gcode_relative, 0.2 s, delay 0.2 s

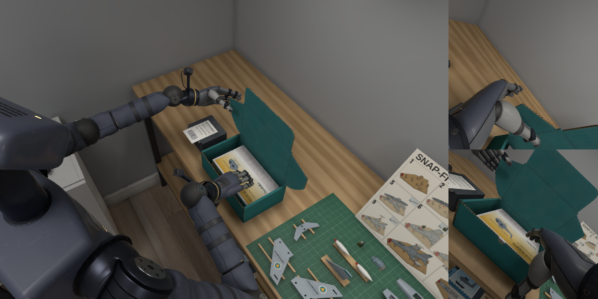R 503 -106 918, 25 -4 -97, 96 -15 26, 96, tips 15 -24 116, 21 116 118, 4 116 119, -13 117 115, -28 109 99. L 762 73 1027, 29 -93 -22, -90 -34 26, 96, tips 15 13 123, 21 -104 125, 4 -106 126, -13 -107 122, -28 -104 102. Base. Camera 26 -460 1837, 51 40 -76, 61 -79 -1

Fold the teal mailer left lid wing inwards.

T1 G91 G1 X0.7 Y0.4 Z-12.8
T1 M100 (thumb) -0.2 3.4 2.0
T1 M100 (index) 0.0 -3.7 1.6
T1 M100 (middle) 0.1 -2.1 1.5
T1 M100 (ring) 0.0 0.1 0.2
T2 G91 G1 X-7.7 Y-12.6 Z0.1
